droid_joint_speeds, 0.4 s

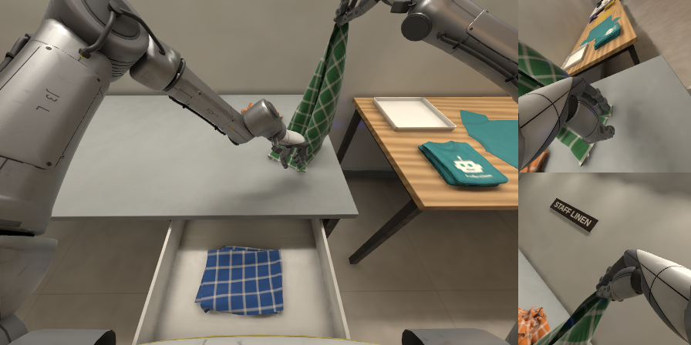R joints 70 67 -45 102 62 -36 32, 786 -224 1246, 57 33 -75, 64 39 66, 0, tips 18 46 136, 25 56 136, 6 55 136, -11 51 131. L joints 108 25 -129 93 14 1 104, 609 -119 871, 0 -1 -100, -38 92 -1, 30, tips 15 -27 134, 25 -74 135, 7 -74 135, -11 -74 132. Torso joints 671. Base. Head 0 49. Camera 135 -2 1366, 66 0 -75, 0 -100 0

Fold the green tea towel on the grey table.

[0.00, 0.00, 0.00, 0.00, 0.00, 0.00, 0.00, 1.00, 0.000, 0.000, 0.000, 0.000, 0.000, 0.000, 0.000, 0.000, 0.000, 0.000, 0.000, 0.000, 0.07, -0.18, -0.06, 0.01, 0.28, -0.39, 0.30, 0.70, 0.000, 0.000, 0.000, 0.000, 0.000, 0.000, 0.000, 0.000, 0.000, 0.000, 0.000, 0.000, 0.000, 0.000, 0.000, 0.000, 0.00, 0.00]
